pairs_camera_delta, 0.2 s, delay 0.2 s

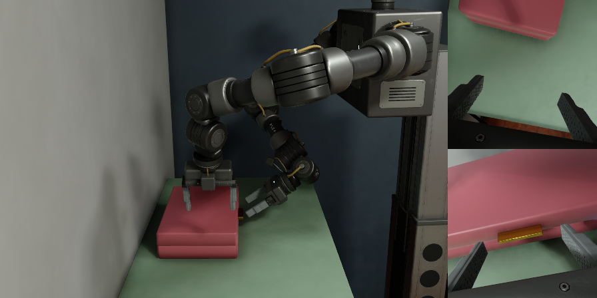R 83 179 1579, -82 54 20, 4 -29 96, 100. L -33 140 1247, 3 85 53, 100 -1 -4, 100. Camera 723, -2 -95 -30

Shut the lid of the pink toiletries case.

R: position x=+4 y=-67 z=+12 rotation rx=-0.5 ry=+2.5 rz=-8.3 | L: position x=+0 y=+0 z=+0 rotation rx=-0.1 ry=+0.0 rz=+0.0
